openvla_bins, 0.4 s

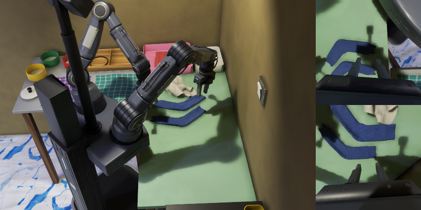R 233 -66 1849, -6 79 61, 77 -35 54, 40. L -33 -23 1828, 21 74 64, -95 0 31, 40. Base. Camera 1368, -6 -73 -68

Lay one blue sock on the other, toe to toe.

128 134 135 129 128 127 92 129 135 134 128 127 129 93 128 128 128
